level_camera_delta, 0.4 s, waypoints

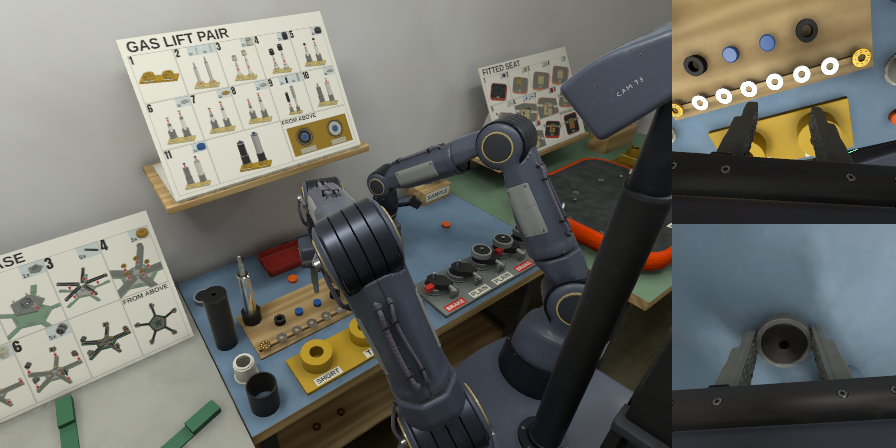R 99 734 928, 0 100 0, 33 0 -94, 49. L -42 635 698, 0 100 0, 98 0 19, 48. Base. Camera 1507, -2 56 83, 100 4 0

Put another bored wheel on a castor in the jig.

R505479506501500501491 L501500500499499500500 B500500500
